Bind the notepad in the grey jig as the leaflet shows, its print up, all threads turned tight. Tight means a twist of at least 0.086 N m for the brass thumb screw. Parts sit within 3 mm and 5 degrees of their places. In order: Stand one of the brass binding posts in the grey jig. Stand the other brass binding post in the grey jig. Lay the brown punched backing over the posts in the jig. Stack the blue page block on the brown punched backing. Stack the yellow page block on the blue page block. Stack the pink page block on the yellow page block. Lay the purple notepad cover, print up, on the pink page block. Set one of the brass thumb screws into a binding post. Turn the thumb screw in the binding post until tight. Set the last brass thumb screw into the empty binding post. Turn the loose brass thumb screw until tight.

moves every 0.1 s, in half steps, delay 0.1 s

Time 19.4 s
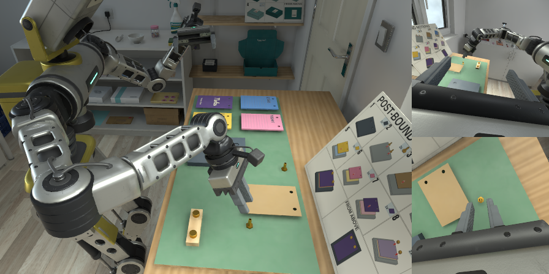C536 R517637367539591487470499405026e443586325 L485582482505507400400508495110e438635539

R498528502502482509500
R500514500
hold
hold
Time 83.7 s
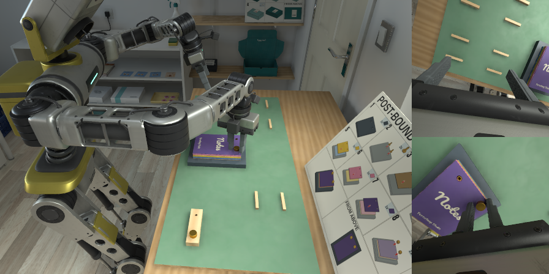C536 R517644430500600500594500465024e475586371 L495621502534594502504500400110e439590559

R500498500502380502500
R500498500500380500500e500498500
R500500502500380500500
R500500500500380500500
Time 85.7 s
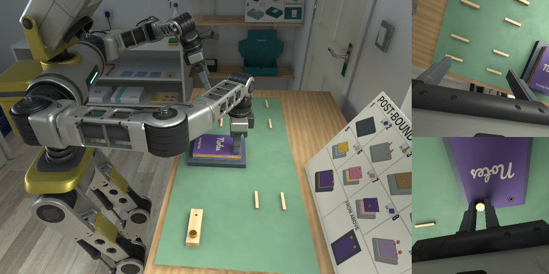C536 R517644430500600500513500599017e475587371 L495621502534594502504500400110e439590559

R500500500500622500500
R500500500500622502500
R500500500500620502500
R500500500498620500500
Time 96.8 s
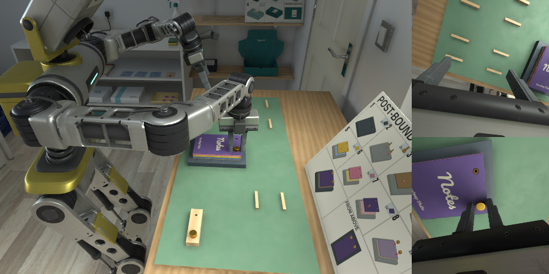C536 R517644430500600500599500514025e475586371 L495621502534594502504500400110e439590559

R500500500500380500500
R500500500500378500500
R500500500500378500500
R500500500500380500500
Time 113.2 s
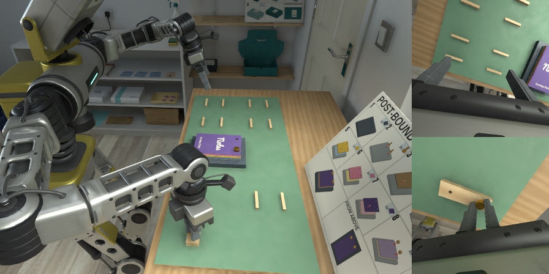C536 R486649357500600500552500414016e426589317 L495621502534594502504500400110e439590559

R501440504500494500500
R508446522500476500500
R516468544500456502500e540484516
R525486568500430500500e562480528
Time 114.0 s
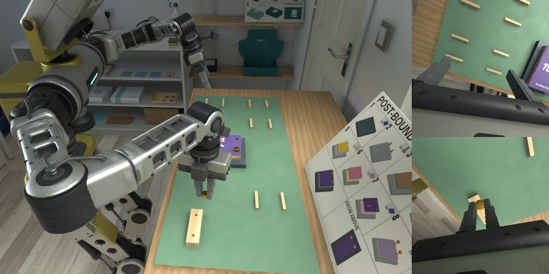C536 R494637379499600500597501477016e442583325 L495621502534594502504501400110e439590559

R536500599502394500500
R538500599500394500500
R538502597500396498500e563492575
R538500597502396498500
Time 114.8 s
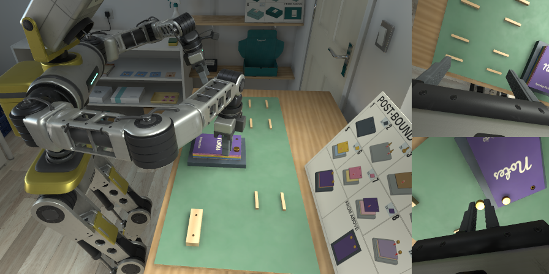C536 R509637421499600500524501597016e470582358 L495621502534594502504501400110e439590559

R536500595502396498500
R532504586500406498500
R528506573500420498500
R519506547500448498500
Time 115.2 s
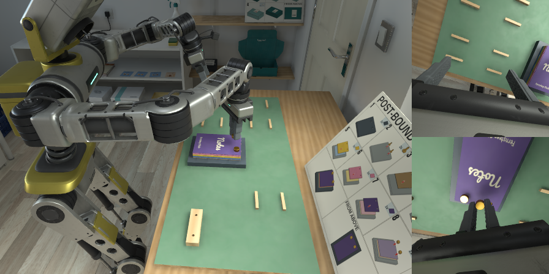C536 R516638441499600500454500589016e476584379 L495621502534594502504501400110e439590559

R510506520500476498500
R503504505500492500500
hold
hold
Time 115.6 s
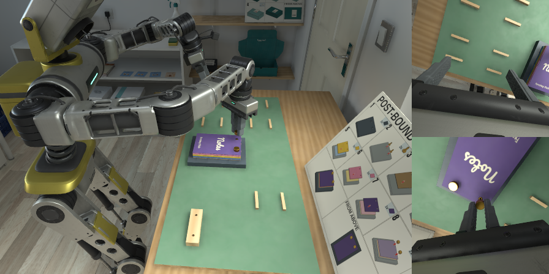C536 R518639445500600500439500579016e476585386 L495621502534594502504501400110e439590559

R500502500
R500506500
R498512500
R498518500
R500520498
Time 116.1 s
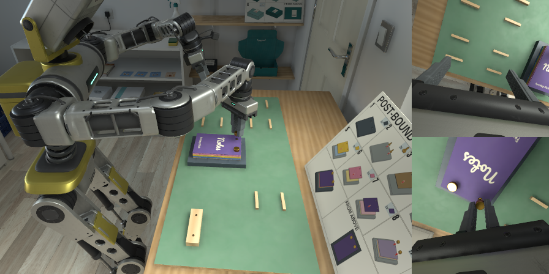C536 R518640445500600500439500579016e476586386 L495621502534594502504500400110e439590559

R500518500
R500512500
R500508500500508500500
R500506500500548500500
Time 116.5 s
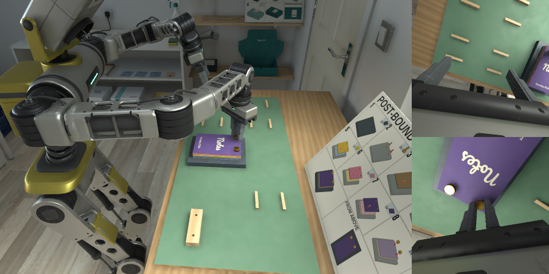C536 R518644445500600500439500579016e476587386 L495621502534594502504500400110e439590559

R500506500500592500500
R500506500500614500500
R500506500500618500500
R500506502500618500500
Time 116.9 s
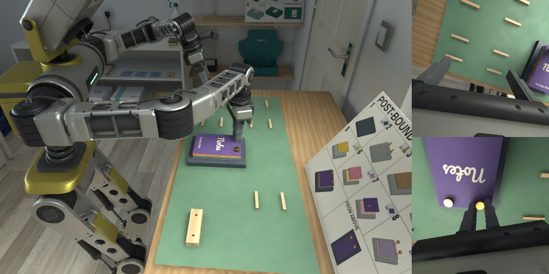C536 R518644445500600500490500599016e476587386 L495621502534594502504500400110e439590559

R500506502500620500500e500492502
R500506502500620500500
R500506502500620500500
R500506502502620500500
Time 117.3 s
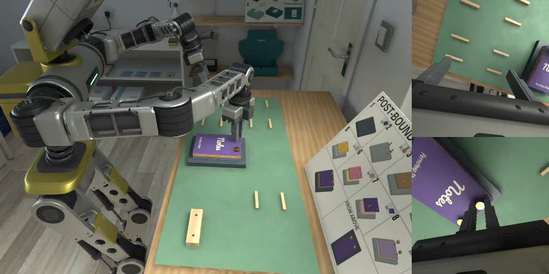C536 R518644445500600499569501572016e476586387 L495621502534594502504501400110e439590559

R500506502502618498500
R502506502500618498500
R502506502500620500500
R502506502500620500500
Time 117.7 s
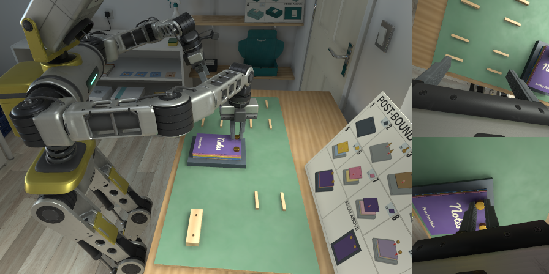C536 R518644445500600500600500494016e476585386 L495620502534594502504501400110e439590559

R502506502500620500500
R502506502500620500500
R502506502500620498500
R502506500500618498500
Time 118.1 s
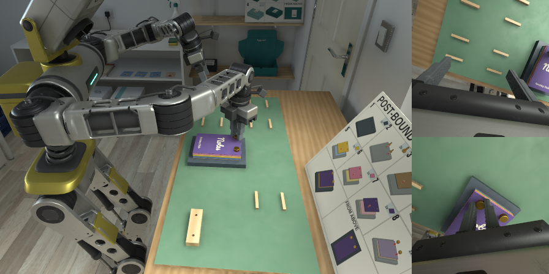C536 R518644445499600500559500419016e476585386 L495620502534594502504501400110e439590559

R502504500500618500500
R504504501500620500500
R502504500500620500500
R502504500500620500500
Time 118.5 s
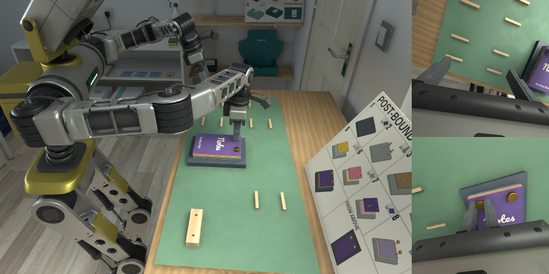C536 R518644445500600500477500403016e476584386 L495621502534594502504500400110e439590559

R502504500500620500500
R502504500498620500500
R502504500498620500500
R502504500500620500500
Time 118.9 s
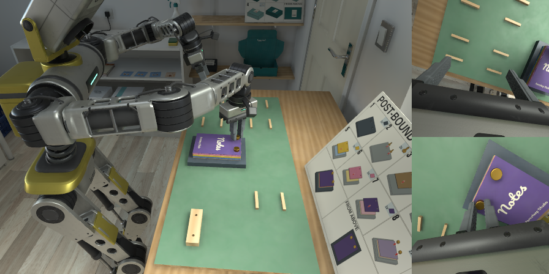C536 R518644445500600500411500455016e476583387 L495621502534594502504500400110e439590559

R502504500500612500500e498490500
R502504498500570500500
R500504498500526500500
R500504500500506500500
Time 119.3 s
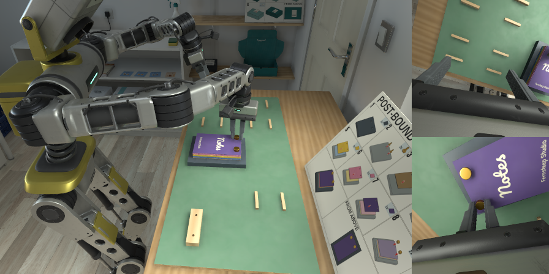C536 R518644445500600500404500526016e476581387 L495620502534594502504500400110e439590559

hold
hold
R500500500
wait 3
R500500500500500500510
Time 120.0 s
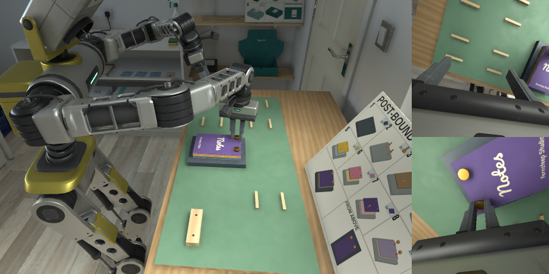C536 R518644445500600500404500529016e476581387 L495621502534594502504500400110e439590559

R500500500500500500509
hold
hold
R500500500500496500500
R500502500500460500500
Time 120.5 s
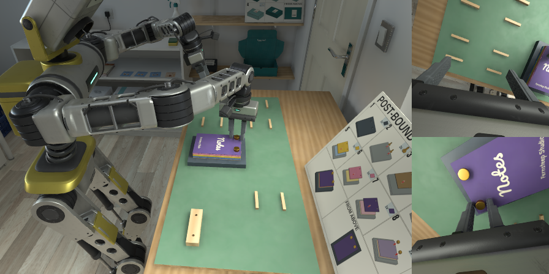C536 R518644445500600500404500529025e476581387 L495621502534594502504500400110e439590559

R500504500500414500500
R500502498500386500500
R502500500502380500500
R500500500502380500500
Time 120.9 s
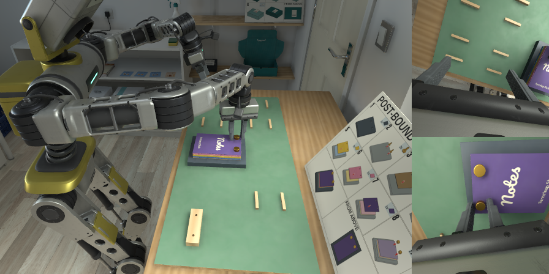C536 R518644445500600500403500477025e476582387 L495621502534594502504500400110e439590559

R500500500500380500500
R500500500500380498500
R500500500500378500500
R500500500500378500500
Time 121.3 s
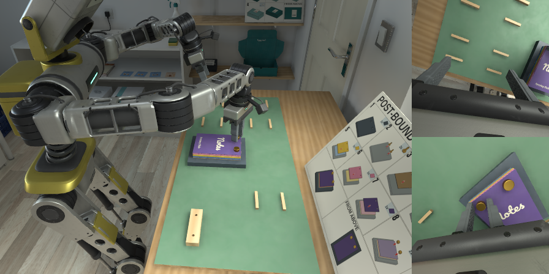C536 R518644445500600500456500410025e476584387 L495621502534594502504500400110e439590559

R500500500500380500500
R500500500502380500500
R500500500502380500500
R500500500500380500500
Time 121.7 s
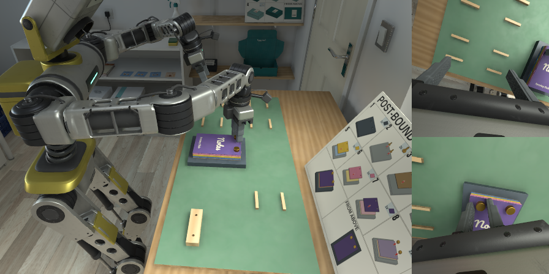C536 R518644445500600500543500410025e476585386 L495621502534594502504500400110e439590559

R500500500500380500500
R500500500500380500500
R500500500500380500500
R500500500502378500500
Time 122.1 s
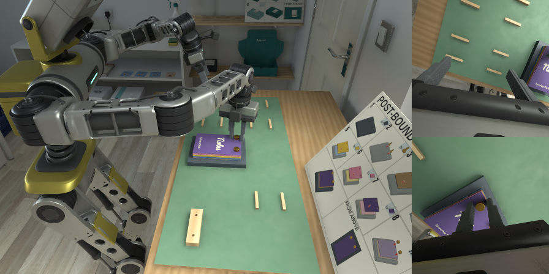C536 R518644445500600500597500476025e476586386 L495621502534594502504500400110e439590559

R500500500502378500500
R500500500500380500500
R500498500500380500500
R500500500500380500500
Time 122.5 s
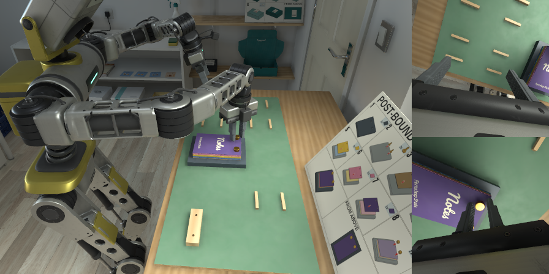C536 R518644445500600500580500560025e476587386 L495621502534594502504500400110e439590559

R500500500500380500500
R500500500500380500500
R500500500500380500500
R500500500500378500500
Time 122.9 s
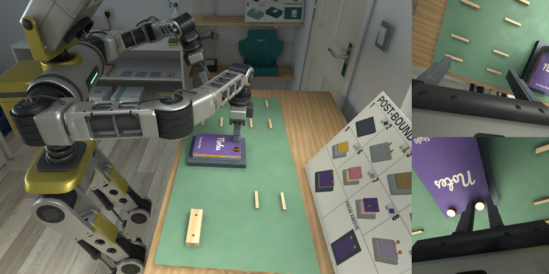C536 R518644445500600500504500600025e476587386 L495621502534594502504500400110e439590559

R500500500500382500488
R500500500500420500500
R500500500500466500494
hold
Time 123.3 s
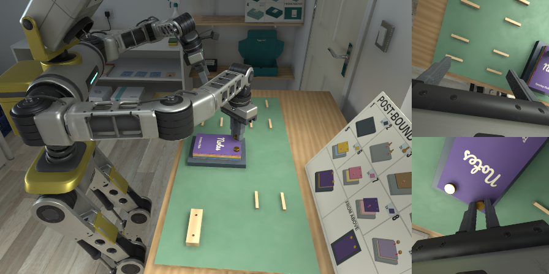C536 R518644445500600500432500574017e477588386 L495621502534594502504500400110e439590559

hold
hold
R500500500500550500500
R500500500500600500500
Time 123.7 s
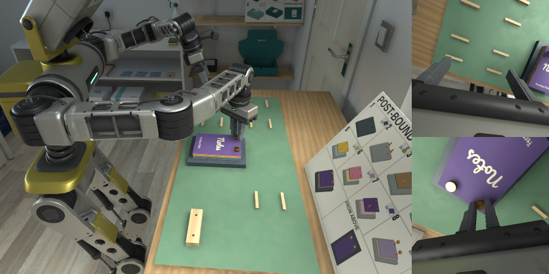C536 R518644445500600500433500574017e477588386 L495621502534594502504500400110e439590559

R500500500500620500500
R500500500500620500500e500494500
R500500500500620500500
R500500500500620500500
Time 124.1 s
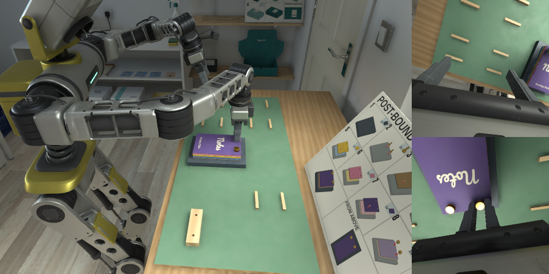C536 R518644445500600500513500599017e477587386 L495620502534594502504500400110e439590559

R500500502500620500500
R500500502500620500500
R500500502500620500500
R502500502500622498500
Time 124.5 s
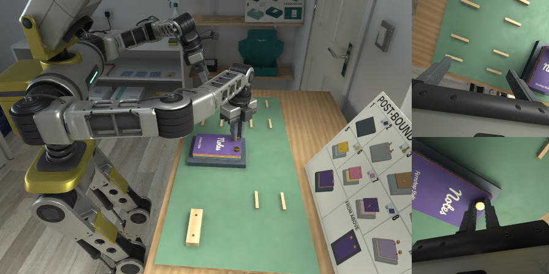C536 R518644445500600499585501552017e477587386 L495621502534594502504501400110e439590559

R502500502500622498500e500488502
R502500502500620498500
R502500502500620498500
R502500502500620498500
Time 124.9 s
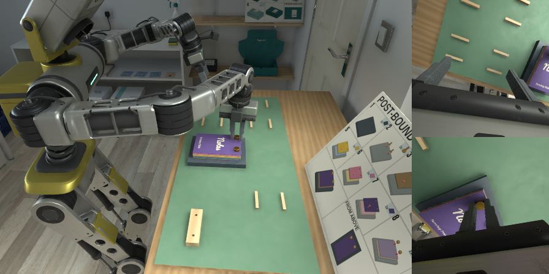C536 R518644445499600499594500467017e476585387 L495621502534594502504501400110e439590559

R502500502500622498500
R502500502500622498500
R502500500500620498500
R502500500500620498500
